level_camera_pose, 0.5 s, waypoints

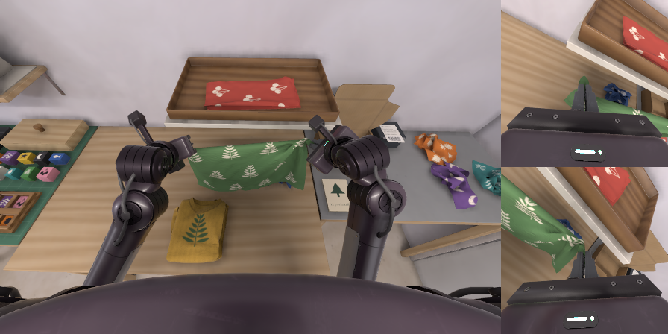R 185 415 366, -7 67 74, 63 -54 55, 3. L -191 414 360, 0 64 77, 94 -26 23, 2. Base. Head 0 55. Camera 1535, 0 82 57, 100 0 0
R546604341493567574563446555003 L452604340500564577594474523002 B500500500 E500500

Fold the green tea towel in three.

R546592341493567574564446555000 L452592340499564577594474523004
